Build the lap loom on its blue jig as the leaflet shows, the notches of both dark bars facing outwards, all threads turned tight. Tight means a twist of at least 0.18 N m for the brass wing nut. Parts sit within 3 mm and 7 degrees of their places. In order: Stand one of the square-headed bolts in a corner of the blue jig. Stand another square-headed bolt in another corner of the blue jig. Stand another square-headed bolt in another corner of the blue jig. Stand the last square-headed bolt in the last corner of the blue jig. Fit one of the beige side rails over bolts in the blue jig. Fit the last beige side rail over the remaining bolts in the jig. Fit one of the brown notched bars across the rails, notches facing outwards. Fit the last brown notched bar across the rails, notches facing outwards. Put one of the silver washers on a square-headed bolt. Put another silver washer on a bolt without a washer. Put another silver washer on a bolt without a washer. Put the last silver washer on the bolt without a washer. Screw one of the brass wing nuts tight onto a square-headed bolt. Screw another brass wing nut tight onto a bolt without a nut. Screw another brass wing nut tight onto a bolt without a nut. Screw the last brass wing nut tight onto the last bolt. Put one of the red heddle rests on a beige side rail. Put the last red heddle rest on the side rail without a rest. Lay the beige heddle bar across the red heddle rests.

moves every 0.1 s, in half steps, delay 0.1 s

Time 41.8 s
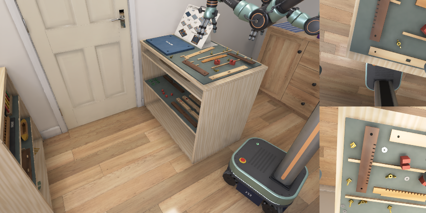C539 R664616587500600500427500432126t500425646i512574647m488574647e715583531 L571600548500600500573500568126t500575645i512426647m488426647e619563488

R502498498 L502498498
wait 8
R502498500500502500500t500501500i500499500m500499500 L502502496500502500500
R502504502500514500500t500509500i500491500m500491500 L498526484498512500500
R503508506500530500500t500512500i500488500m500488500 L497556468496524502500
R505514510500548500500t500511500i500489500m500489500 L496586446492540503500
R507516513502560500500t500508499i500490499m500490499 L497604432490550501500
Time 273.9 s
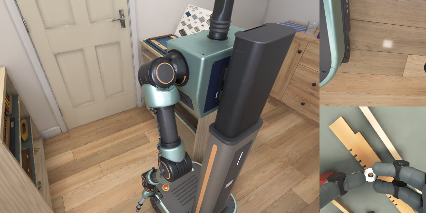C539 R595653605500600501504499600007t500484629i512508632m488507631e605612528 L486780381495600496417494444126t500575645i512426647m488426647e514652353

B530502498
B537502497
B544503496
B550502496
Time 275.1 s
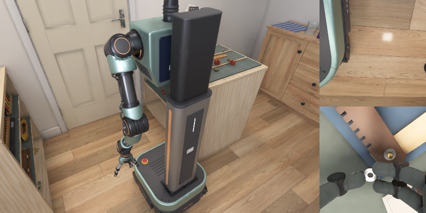C539 R561653656500600500508500600007t500483630i512508631m488507631e571612575 L445780435495600496415494447126t500575645i512426647m488426647e474652404

B576503494
B576503494
B571503494
R501494494500500500500 B570503494
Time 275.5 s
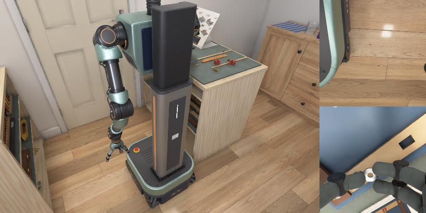C539 R546653681500600500510500600007t500483630i512508631m488507631e555612600 L426780462495600496414494449126t500575645i512426647m488426647e455652430

R502496496 B566503495
B562503495
B558503496
B550502496
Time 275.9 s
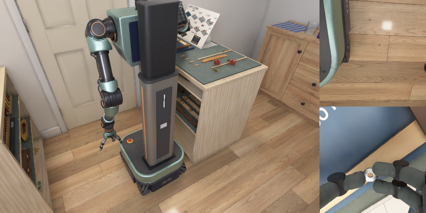C539 R534653702500600500511500599007t500483630i512508631m488507631e540612622 L410780485495600496414494450126t500575645i512426647m488426647e438652453

B544502497
B538502497
B532502497
B524501498
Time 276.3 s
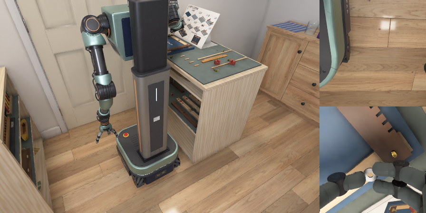C539 R525653716500600500512500599007t500483630i512508631m488507631e531612637 L400780500495600496413494451126t500575645i512426647m488426647e427652469

B515501499
B508500500
hold
hold
